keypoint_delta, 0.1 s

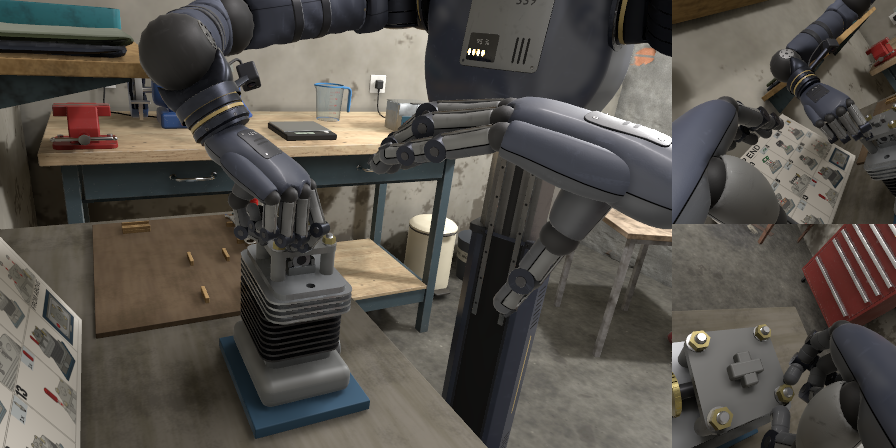R -47 233 500, 0 100 0, 93 0 -37, 10, tips 17 29 106, 18 65 108, 6 43 74, -10 40 66, -21 39 60. L 90 120 320, -51 76 39, 60 65 -47, 96, tips 15 12 123, 21 -106 124, 4 -107 125, -13 -107 121, -28 -103 103. Base. Camera 1286, 3 36 93, 100 -7 0

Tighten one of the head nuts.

R502500499503500492498500509t500500500i500499500m500500500r500500500l500500501 L501500500t500499501i500500500m500501500l500498500
